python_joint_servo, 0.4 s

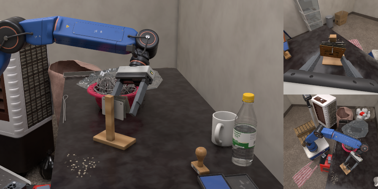R joints -33 36 63 -44 99 125, 1032 199 102, 14 -72 -68, -98 -3 -17, 87. Camera 1750 -671 564, -55 76 -34, 81 59 0
arm.servo_j([-0.572, 0.621, 1.102, -0.766, 1.736, 2.183])
arm.gripper.move(0.087)

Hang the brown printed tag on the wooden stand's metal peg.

arm.servo_j([-0.566, 0.615, 1.113, -0.767, 1.728, 2.182])
arm.gripper.move(0.127)
